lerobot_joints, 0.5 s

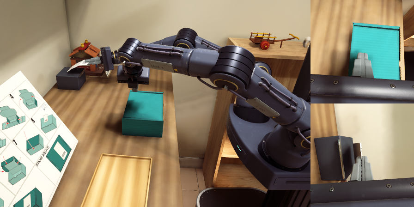R joints 4 68 -50 48 -49 -45 -22, 831 -385 961, 97 18 -14, 14 -1 99, 0. L joints -7 57 31 55 -12 69 -66, 588 -75 974, -4 -57 -82, -100 8 0, 0. Torso joints 449. Base. Camera 567 791 1393, -6 -87 -49, -100 4 5
{"right_j1.pos": 3.8, "right_j2.pos": 67.5, "right_j3.pos": -49.7, "right_j4.pos": 47.7, "right_j5.pos": -49.2, "right_j6.pos": -45.2, "right_j7.pos": -22.4, "right_grip.pos": 0, "left_j1.pos": -6.6, "left_j2.pos": 57.1, "left_j3.pos": 31.1, "left_j4.pos": 54.8, "left_j5.pos": -12.2, "left_j6.pos": 68.7, "left_j7.pos": -66.2, "left_grip.pos": 0, "t1.pos": 449.2, "forward.pos": 0.0, "left.pos": 0.0, "turn_left.pos": 0.0}

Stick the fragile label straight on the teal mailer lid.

{"right_j1.pos": 3.3, "right_j2.pos": 66.7, "right_j3.pos": -50.0, "right_j4.pos": 47.7, "right_j5.pos": -50.4, "right_j6.pos": -45.0, "right_j7.pos": -21.1, "right_grip.pos": 0, "left_j1.pos": -6.6, "left_j2.pos": 57.1, "left_j3.pos": 31.1, "left_j4.pos": 54.8, "left_j5.pos": -12.2, "left_j6.pos": 68.7, "left_j7.pos": -66.2, "left_grip.pos": 1, "t1.pos": 449.2, "forward.pos": 0.1, "left.pos": 0.1, "turn_left.pos": 0.0}
